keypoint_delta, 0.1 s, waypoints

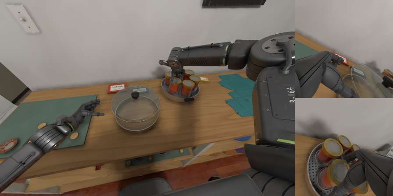R 177 366 539, 0 100 0, 57 0 82, 81, tips 13 -11 103, 20 89 104, 5 90 105, -8 34 55, -18 32 50. L -235 376 310, 82 29 48, 51 0 -86, 81, tips 13 11 103, 18 -89 104, 3 -90 105, -11 -90 103, -24 -88 86. Base. Head -11 45. Camera 1276, 0 71 71, 100 0 0

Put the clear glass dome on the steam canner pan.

R430462453535500485465500516t500500500i500500500m500500500r500500500l500500499 L500500499499500501499500501t499500500i500500500m500500500l500500500 B500499500 E502500
